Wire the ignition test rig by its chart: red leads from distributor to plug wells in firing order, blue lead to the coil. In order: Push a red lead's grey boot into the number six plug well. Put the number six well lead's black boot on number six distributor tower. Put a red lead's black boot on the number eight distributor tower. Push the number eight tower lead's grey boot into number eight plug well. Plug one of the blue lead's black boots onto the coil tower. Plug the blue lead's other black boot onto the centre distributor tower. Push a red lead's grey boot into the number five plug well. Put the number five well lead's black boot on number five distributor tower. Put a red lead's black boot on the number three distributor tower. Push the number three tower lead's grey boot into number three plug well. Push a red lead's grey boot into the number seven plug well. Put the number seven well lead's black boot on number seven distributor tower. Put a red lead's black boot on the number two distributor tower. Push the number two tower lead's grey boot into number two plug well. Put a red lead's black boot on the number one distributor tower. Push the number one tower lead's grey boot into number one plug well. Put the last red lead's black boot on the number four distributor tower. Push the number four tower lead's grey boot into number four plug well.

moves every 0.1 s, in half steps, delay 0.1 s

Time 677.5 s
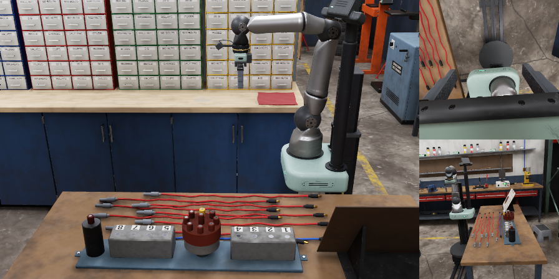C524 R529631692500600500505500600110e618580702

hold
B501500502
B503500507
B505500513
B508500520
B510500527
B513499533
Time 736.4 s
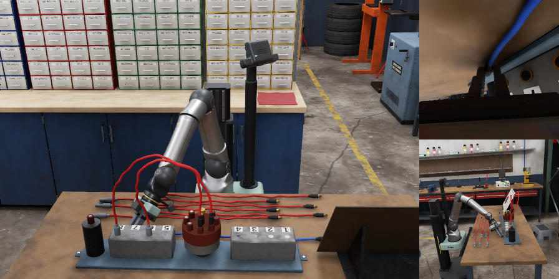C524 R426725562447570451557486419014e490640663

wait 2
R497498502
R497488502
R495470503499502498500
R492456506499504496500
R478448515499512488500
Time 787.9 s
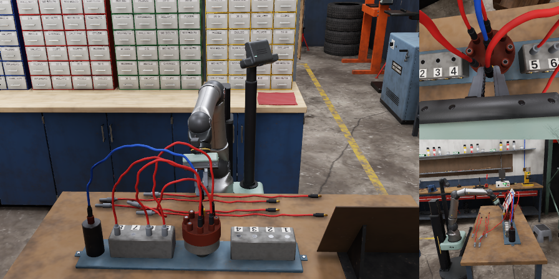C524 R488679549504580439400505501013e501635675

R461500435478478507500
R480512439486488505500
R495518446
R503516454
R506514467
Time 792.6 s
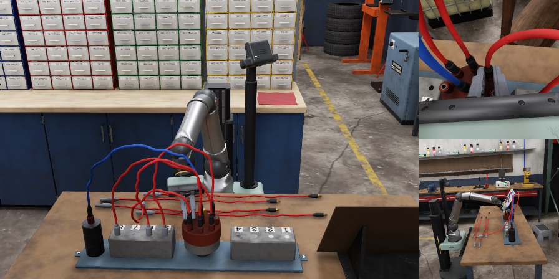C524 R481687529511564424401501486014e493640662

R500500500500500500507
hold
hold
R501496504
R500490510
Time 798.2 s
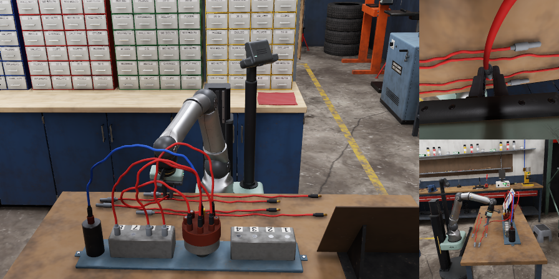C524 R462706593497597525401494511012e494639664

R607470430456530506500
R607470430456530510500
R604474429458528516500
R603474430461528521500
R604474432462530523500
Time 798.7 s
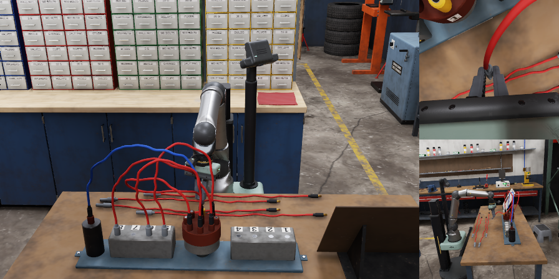C524 R491697574490599486409496540012e503635673

R604476432462530523500
R604476432462530523500
R600478434464528525500
R587484436467524522500
R570490436472520516500
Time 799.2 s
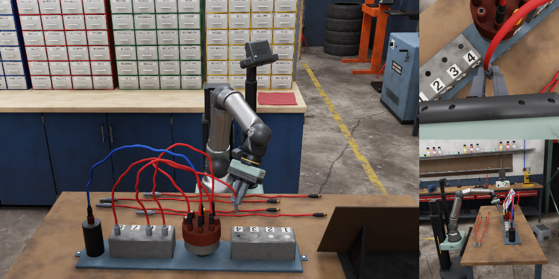C524 R519691556462584461425496566012e513638665

R544502436482514510500
R525512437490508507500
R508518444495504503500
R499520452
R496514466
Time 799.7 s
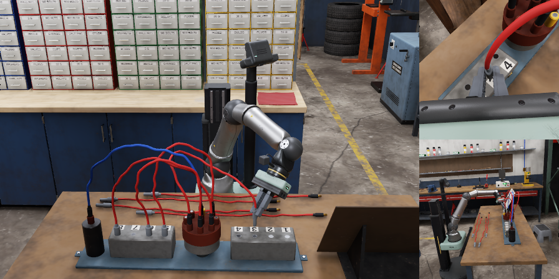C524 R531692539449573455433500575012e523647649

R498510479
R499504491
hold
hold
hold
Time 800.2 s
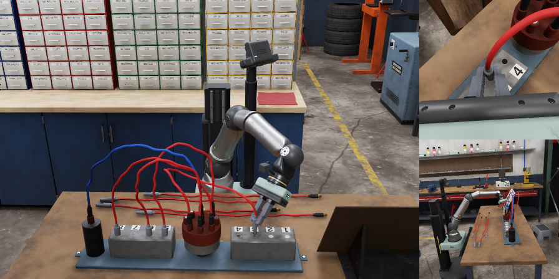C524 R530694534449573455433500575016e524651644

hold
hold
hold
hold
hold
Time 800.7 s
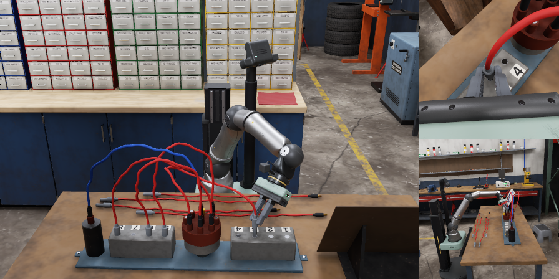C524 R530694534449573455433500575018e524651644

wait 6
R499504498
R498508497499500503500
R499508498
R500508500
R500516500
R500526500
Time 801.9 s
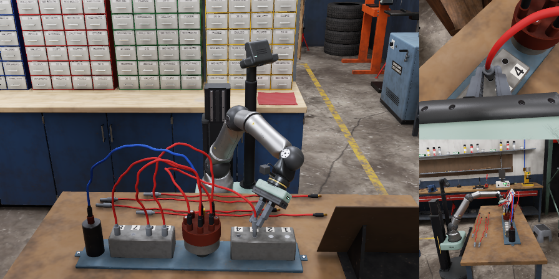C524 R530696534449573454433500575018e525651644

R500534500
R497532499
R499530498e492502496
R499532498
R498536497
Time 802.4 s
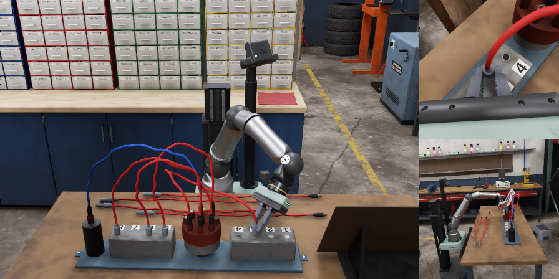C524 R530701534448572454433500575018e524651644

R498530497
R498524497
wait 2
R499516498503500498500
R502508499
R503502501
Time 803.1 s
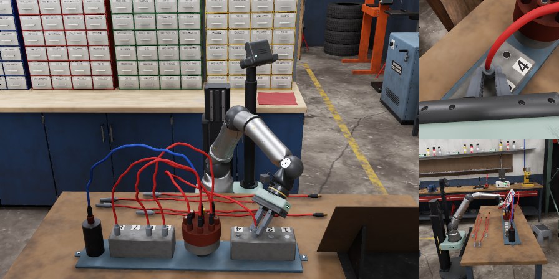C524 R530704534448572454433500575018e524651643

R501496502
R501494502
hold
hold
hold
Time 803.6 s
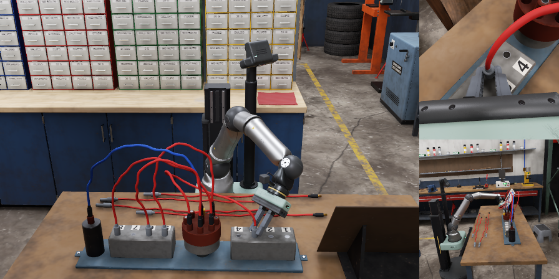C524 R530704534449573455433500575018e524651643

hold
hold
R500500500
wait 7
R500500500500500500510
R500500500500500500507
hold
hold
R501498502
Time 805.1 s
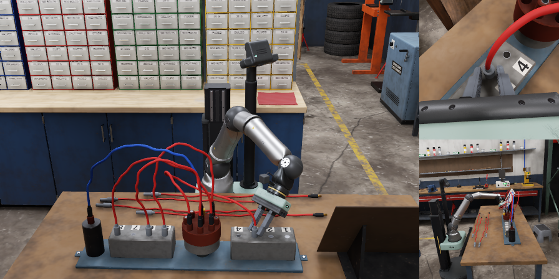C524 R530704534449573455433500575025e524651643

R506488506
R515476512
R525464522
R531456532
R537450547
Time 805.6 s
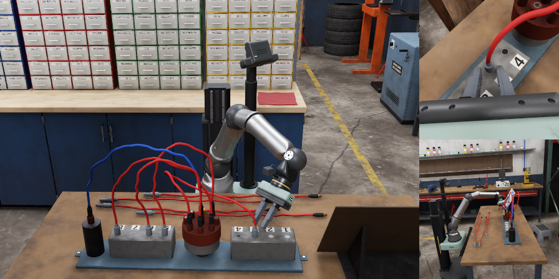C524 R534697538449573455433500575025e525650645

R538450564
R534458583
R527470597
R521478609502498499500
R511488613505494497500
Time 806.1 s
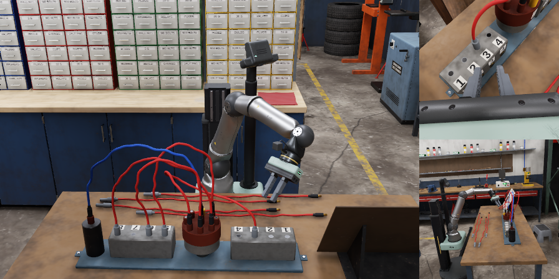C524 R543686559449573454433500574025e524642660

R496500604511484495500
R478510592518472490500
R458522577527460486500
R446528566532450483500
R438532559534446482500
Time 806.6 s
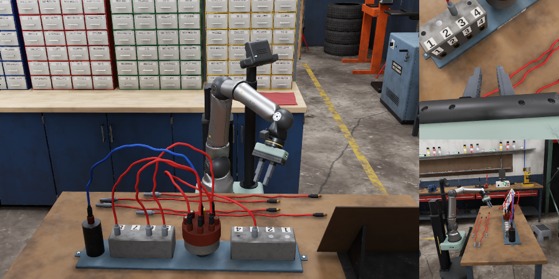C524 R538689585468584456416496554025e511633685

R434528556535444484500
R429522548537444490500
R420516539537444494500
R412510531539442500500
R408504524539442505500
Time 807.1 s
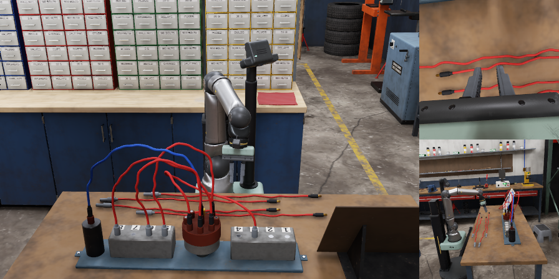C524 R518695598496597477400496503025e503632700

R403502520540444509500
R400502517539444512500
R402506513536442514500
R406512508534444518500
R407520502530444526500
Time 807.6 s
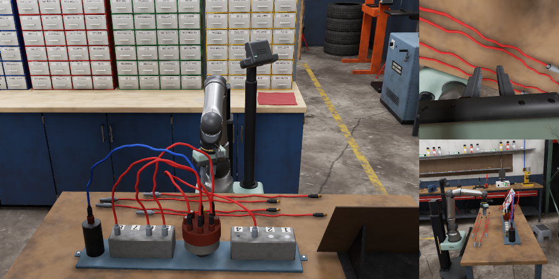C524 R491696603490599509414496449025e504633689

R410528496526444531500
R413532493524444535500
R417536488522442536500
R418536486520442537500
R419534484517444536500
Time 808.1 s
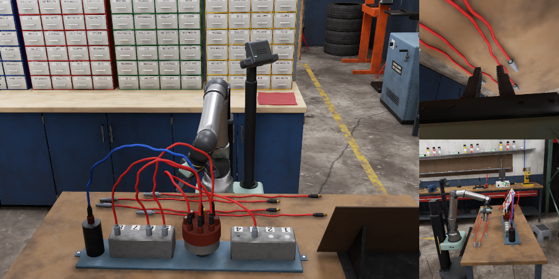C524 R468704601455588517454494412025e505634679

R428530483515448533500
R441524487514456527500
R459518489509468520500
R476510492506480513500
R489504495502490506500
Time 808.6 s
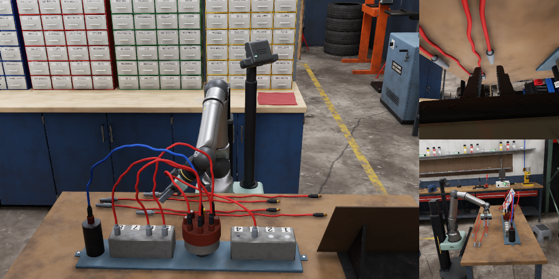C524 R452711598431572506492500400025e505634678

hold
hold
hold
R493506500
R481514501
R470526501
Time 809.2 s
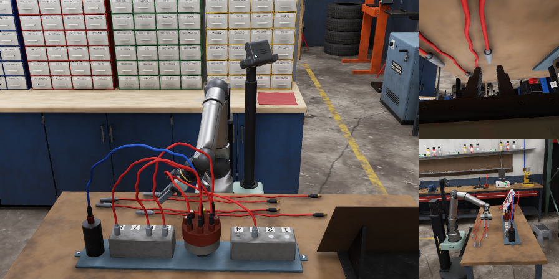C524 R450712598430571504494500400025e505634678

R461536503502500499500
R459540504
R465540502
R477536501
R486530500
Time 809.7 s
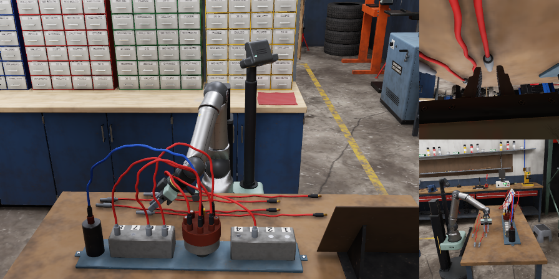C524 R440721598430571504494500400025e504636672

R493520500
R497512499
hold
hold
R501500502500500500476
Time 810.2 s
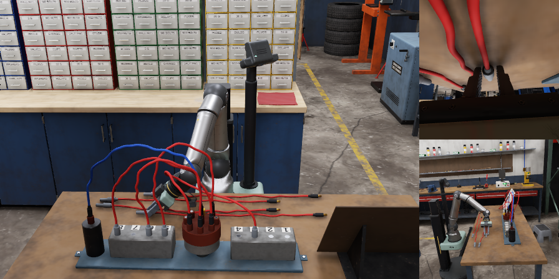C524 R438726598430571504494500400025e503636669

hold
R500500500
hold
hold
hold
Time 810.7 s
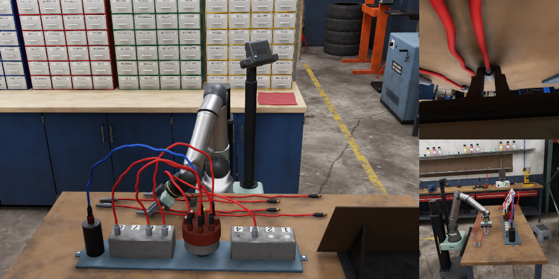C524 R439726598430571504494500400014e503636669

hold
hold
R500492500
R500480500499500498500
R499466498498502497500
R499456496498506494500
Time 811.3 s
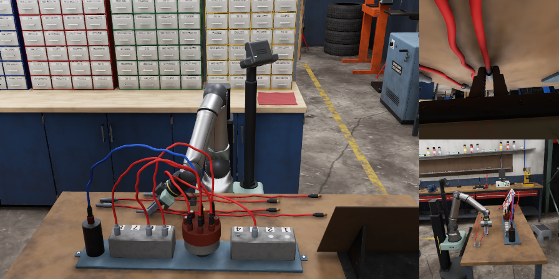C524 R439724598430572504494500400012e503636671

R498450489495514486500
R497446481493522478500
R495448472489534469500
R495454465485542460500
R495458460482544456500
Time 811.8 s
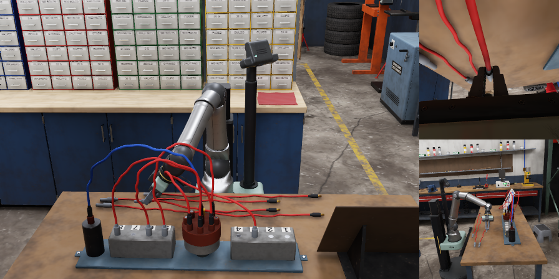C524 R438710594445583510476496403012e501636670

R495456460481546455500
R496454469480548456500
R494452477475548459500
R493452483470546462500
R494454485465546466500
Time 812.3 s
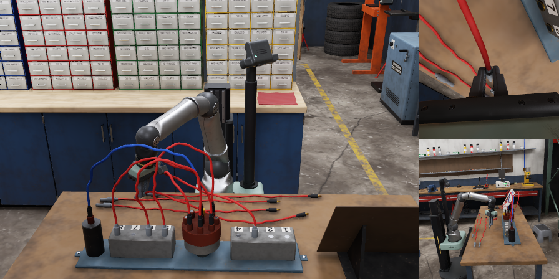C524 R437698585487599507436498423012e493642657

R496464473459546472500
R498476458455548477500
R500486440453548481500
R503492426453546484500
R504494420451546485500
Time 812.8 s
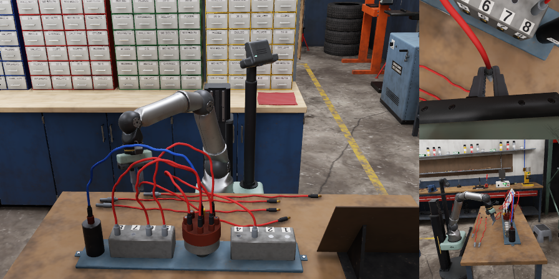C524 R436689575508595469409495460012e489640662

R503496423452546486500
R503500426459540489500
R501504427467532491500
R498514429477522494500
R498520433486514497500
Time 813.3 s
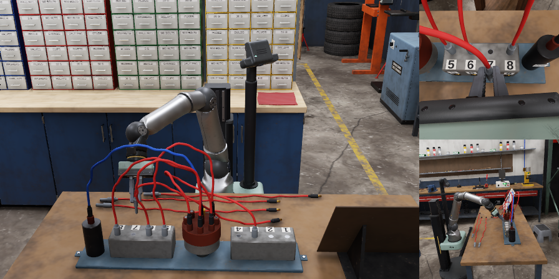C524 R436688554500575434400499499012e491639665

R500522442
R499520452e498518458
R499516467
R500510478
R499504491
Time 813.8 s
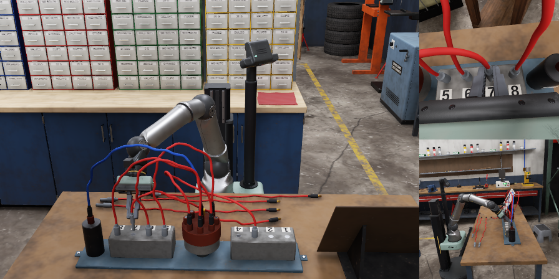C524 R436693540497571429400500505012e490643655

hold
hold
hold
hold
hold
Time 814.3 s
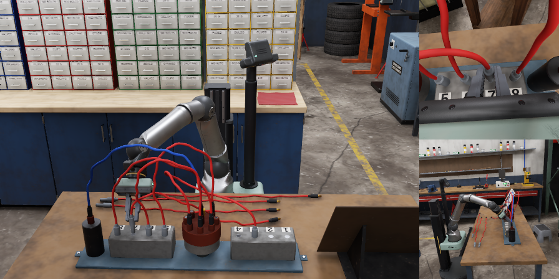C524 R436694539496571429400500505016e490644654

hold
R500500500499500498500
hold
hold
hold
